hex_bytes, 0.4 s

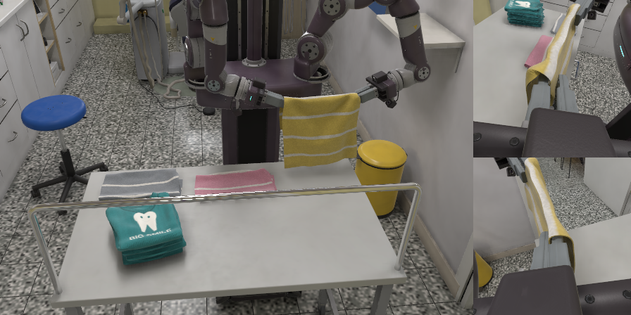R 142 651 1237, 95 30 -13, -11 -6 -99, 2. L 355 650 1256, -92 29 -28, -28 5 96, 10. Base. Camera 1696, -1 57 82, 100 1 0

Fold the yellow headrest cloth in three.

800800800800800800FFF800800800800800800EFB800800800
